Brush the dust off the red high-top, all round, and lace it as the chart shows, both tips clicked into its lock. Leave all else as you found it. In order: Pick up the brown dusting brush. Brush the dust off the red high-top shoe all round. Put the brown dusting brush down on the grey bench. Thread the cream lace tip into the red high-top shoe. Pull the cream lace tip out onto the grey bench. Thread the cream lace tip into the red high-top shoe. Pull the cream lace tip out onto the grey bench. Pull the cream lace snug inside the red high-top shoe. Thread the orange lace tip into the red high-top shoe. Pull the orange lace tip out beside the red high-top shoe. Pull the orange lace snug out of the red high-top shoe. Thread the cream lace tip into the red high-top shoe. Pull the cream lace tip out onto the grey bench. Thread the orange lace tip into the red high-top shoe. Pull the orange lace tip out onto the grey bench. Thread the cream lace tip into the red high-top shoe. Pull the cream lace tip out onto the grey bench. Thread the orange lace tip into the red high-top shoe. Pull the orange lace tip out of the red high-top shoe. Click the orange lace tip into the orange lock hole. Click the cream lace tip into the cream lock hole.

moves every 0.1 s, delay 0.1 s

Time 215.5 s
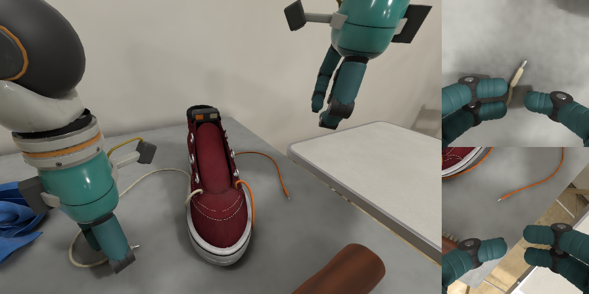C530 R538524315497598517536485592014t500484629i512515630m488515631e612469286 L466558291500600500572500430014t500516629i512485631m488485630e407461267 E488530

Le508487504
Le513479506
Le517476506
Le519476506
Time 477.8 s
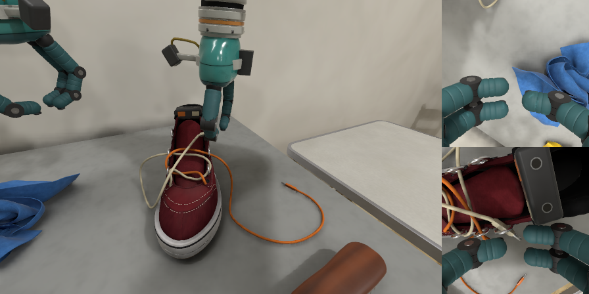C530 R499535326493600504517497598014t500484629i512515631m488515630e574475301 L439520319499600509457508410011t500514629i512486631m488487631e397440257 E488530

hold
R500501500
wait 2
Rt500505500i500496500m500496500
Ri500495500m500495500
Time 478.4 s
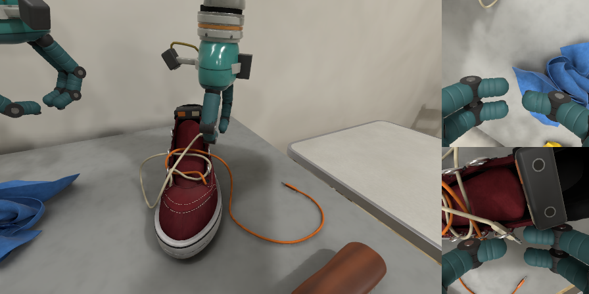C530 R498536326493600504517497598014t500484629i512515631m488515630e574476301 L439520319499600509457508410011t500514629i512486631m488487631e397440257 E488530

Rt500505500i500495500
Rt500504500i500495500m500495500
Rt500503500i500495500m500495500
Rt500503500i500495500m500495500
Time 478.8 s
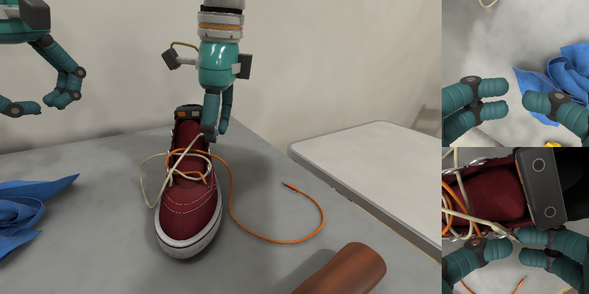C530 R498536326493600504517497598004t500489629i512510631m488510630e574476301 L439520319499600509457508410011t500514629i512486631m488487631e397440257 E488530

Rt500499500i500500499m500500499
Rt500501498i500498498m500499499
Rt500503498m500499499
Rt500503498
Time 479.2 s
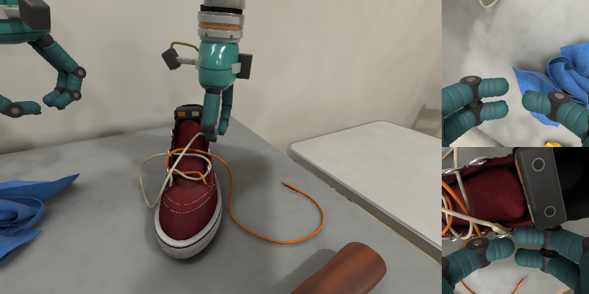C530 R498536326493600504517497598000t500490629i512507630m488507630e574476301 L439520319499600509457508410011t500514629i512486631m488487631e397440257 E488530

Rt500503499i500497499m500498499
hold
Rt500502499
hold
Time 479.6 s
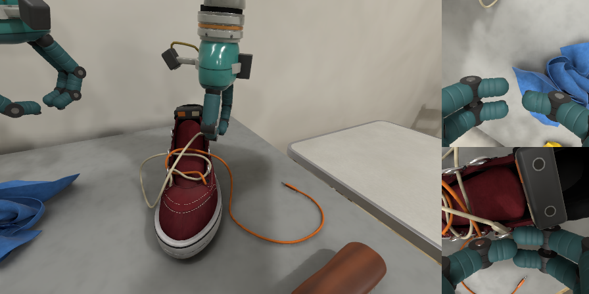C530 R498536326493600504517497598000t500493628i512506630m488505629e574476301 L439520319499600509457508410011t500514629i512486631m488487631e397440257 E488530

Rt500502499i500497499m500499500
R500500501
hold
R501499502m500499500
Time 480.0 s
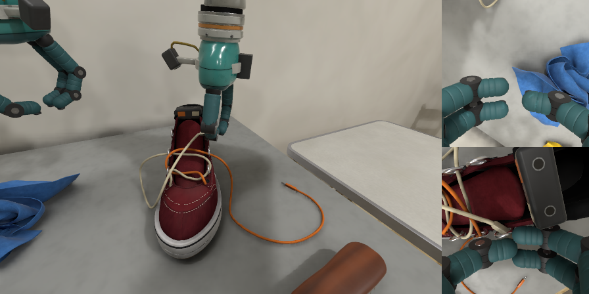C530 R498536326493600504517497598000t500493628i512506630m488504629e574476301 L439520319499600509457508410011t500514629i512486631m488487631e397440257 E488530

R501497504501500499500t500503499
R502496505
R502497504501499499500
R501498502501499499500
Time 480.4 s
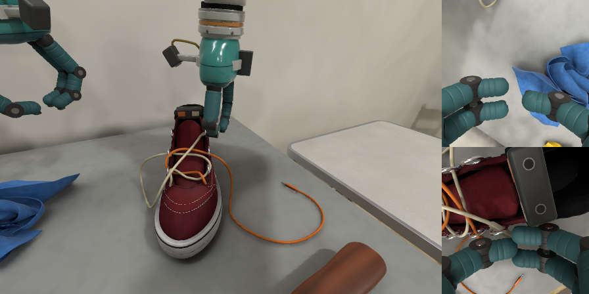C530 R499535327494600505517496598000t500493629i512505630m488504629e574475302 L439520319499600509457508410011t500514629i512486631m488487631e397440257 E488530

R500499501i500497499m500498500
hold
Rm500498499
hold
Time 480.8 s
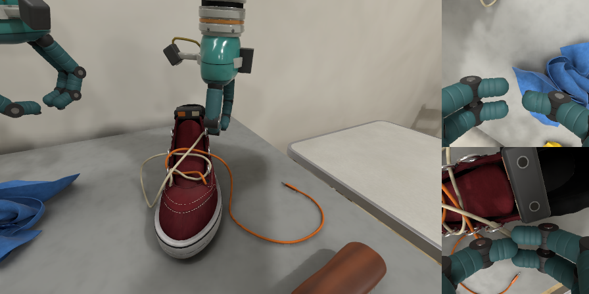C530 R499535328495600506516495599000t500493629i512505630m488503630e574475302 L439520319499600509457508410011t500514629i512486631m488487631e397440257 E488530

hold
R501500501
R502500501
R503499503
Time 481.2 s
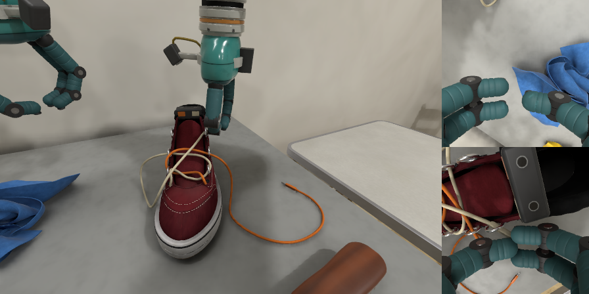C530 R500535328495600506516495599000t500493629i512505630m488503629e574475302 L439520319499600509457508410011t500514629i512486631m488487631e397440257 E488530

R504499504
R504498505
R504498505
R503498505
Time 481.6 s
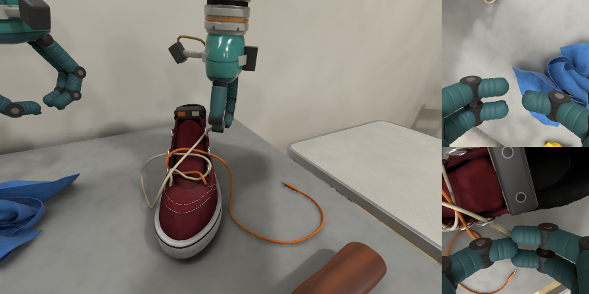C530 R501534330495600506516495599000t500493629i512505630m488503629e575474302 L439520319499600509457508410011t500514629i512486631m488487631e397440257 E488530

hold
R500499501
R500499501
hold
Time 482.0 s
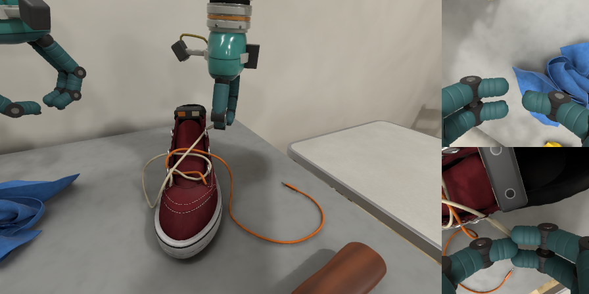C530 R502533331495600506516495599000t500493629i512504630m488503629e575474301 L439520319499600509457508410011t500514629i512486631m488487631e397440257 E488530

hold
R501500499
R502499499
R504498500
R504498502
